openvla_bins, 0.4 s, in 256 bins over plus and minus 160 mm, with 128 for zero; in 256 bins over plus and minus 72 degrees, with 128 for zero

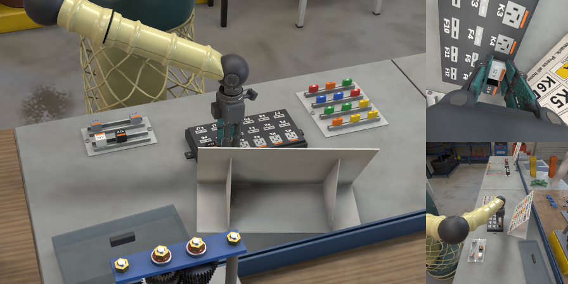R 43 -6 1922, -2 75 66, 32 63 -71, 27. Base. Camera 1336, 2 -75 -66

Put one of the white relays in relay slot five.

128 136 135 128 128 128 0 128 128 128
